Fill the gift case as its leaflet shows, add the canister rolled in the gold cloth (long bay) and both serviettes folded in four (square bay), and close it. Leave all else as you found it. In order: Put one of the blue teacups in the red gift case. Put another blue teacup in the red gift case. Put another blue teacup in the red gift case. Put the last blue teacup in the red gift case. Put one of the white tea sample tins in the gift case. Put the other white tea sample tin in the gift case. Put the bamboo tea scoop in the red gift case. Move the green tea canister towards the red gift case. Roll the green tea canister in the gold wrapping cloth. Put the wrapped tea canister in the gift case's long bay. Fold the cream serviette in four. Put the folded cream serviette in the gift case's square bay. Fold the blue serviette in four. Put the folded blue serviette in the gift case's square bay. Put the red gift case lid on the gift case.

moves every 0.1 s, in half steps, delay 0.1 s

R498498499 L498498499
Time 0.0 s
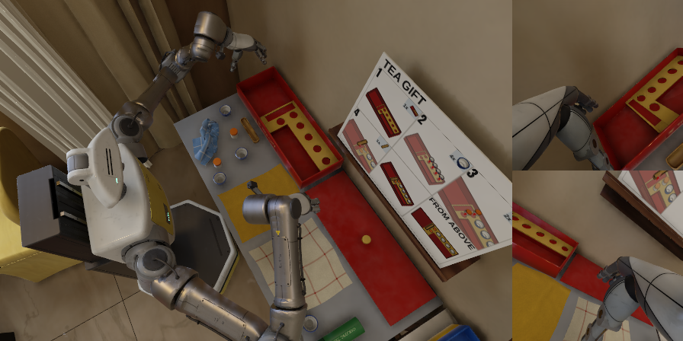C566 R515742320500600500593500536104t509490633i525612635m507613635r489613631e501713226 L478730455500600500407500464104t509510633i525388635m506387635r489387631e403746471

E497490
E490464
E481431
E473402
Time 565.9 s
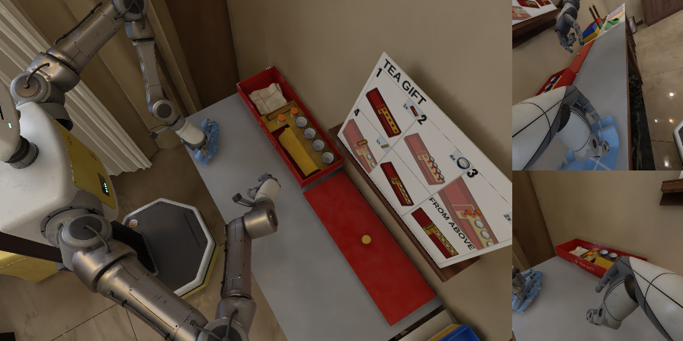C566 R484750345456582537565500576021t514524634i516577635m507547580r489544572e471673228 L427775390500600500411500546026t514479634i516420635m507453580r489457571e387667466

L497504501
L497510501e493520505
L498516499e488532509
L497520501e492532507
L497522501e490532506
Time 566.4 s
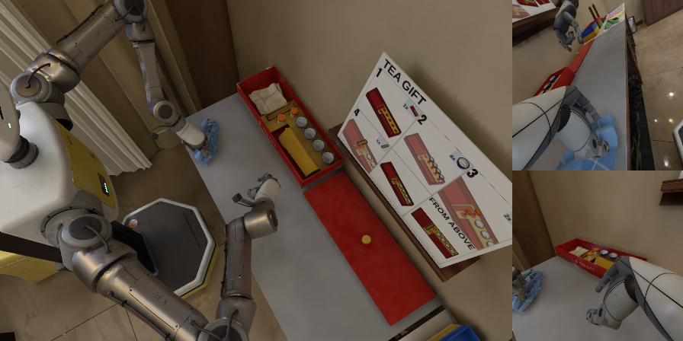C566 R484750344456582537565500576021t514524634i516577635m507547580r489544572e471673228 L427778390500600500411500546026t514479634i516420635m507453580r489457571e386671467

L497520501e491532504
L496516500e488530505
L497510501e488524505
L497504501501500498500e494512503
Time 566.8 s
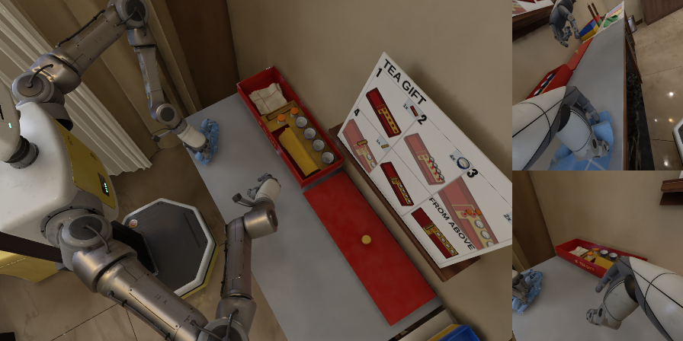C566 R484751344456582537565500576021t514524634i516577635m507547580r489544572e471673228 L426782390500600500411500546026t514479634i516420635m507453580r489457571e384677468

Le497508501
hold
hold
Lt500497500i500504500
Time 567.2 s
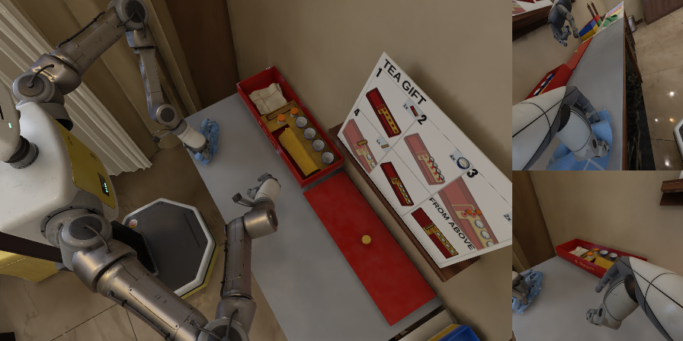C566 R484750345456582537565500576021t514524634i516577635m507547580r489544572e471673228 L426783390500600500411500546026t514479634i516420635m507453580r489457571e383679469

Lt501495500i500505500
Li500505500
Lt501496500i500505500
Lt501497500i500505500
Lt501497500i500506500
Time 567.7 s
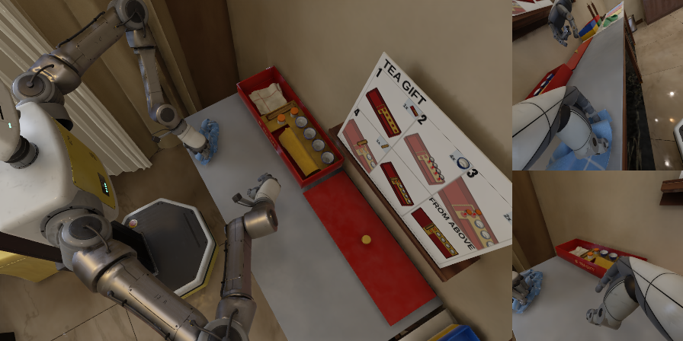C566 R484750345456582537565500576021t514524634i516577635m507547580r489544572e471673228 L426783390500600500411500546019t515474634i516425636m507453580r489457571e383679469

Lt500497500i500506500
Lt500496500i500506500
Li501506500
Lt501496500i501506500
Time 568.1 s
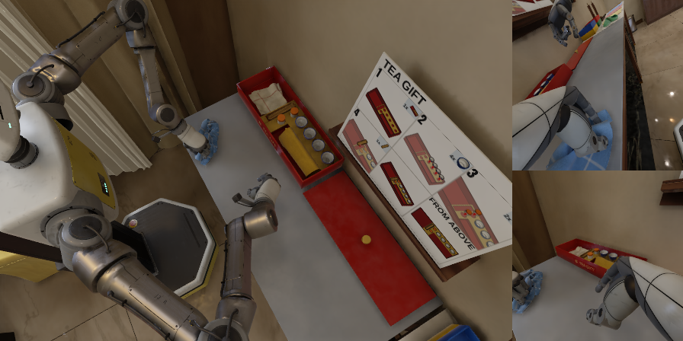C566 R484750345456582537565500576021t514524634i516577635m507547580r489544572e471673228 L426783390500600500411500546011t515470634i516432636m507453580r489457571e383679469

Lt501496500i501506500
Li500506500
Lt500496500i500506500
Lt501496500i501506499
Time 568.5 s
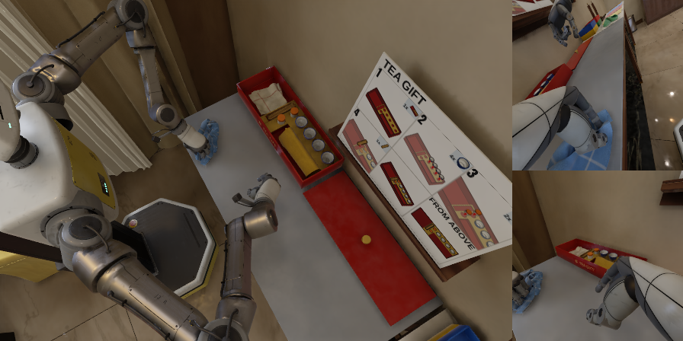C566 R484750345456582537565500576021t514524634i516577635m507547580r489544572e471673228 L426783390500600500411500546003t516466634i517439636m507453580r489457571e383679469

Lt501496500i501507498
Lt501496500
Lt500496500
Lt501495500
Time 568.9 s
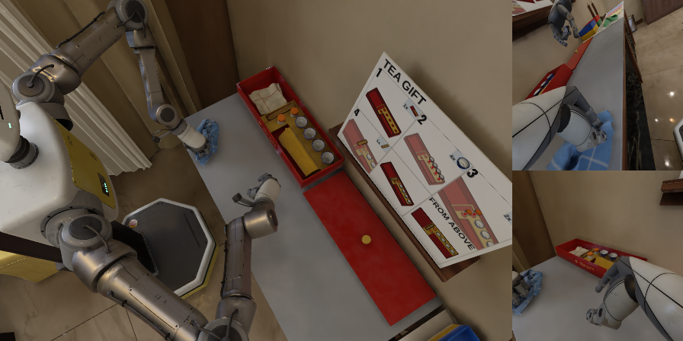C566 R484750345456582537565500576021t514524634i516577635m507547580r489544572e471673228 L426783390500600500411500546000t516462634i518446635m507453580r489457571e383679469

Lt501494500
Lt501494500
Lt501493499
Lt502492499i500499500
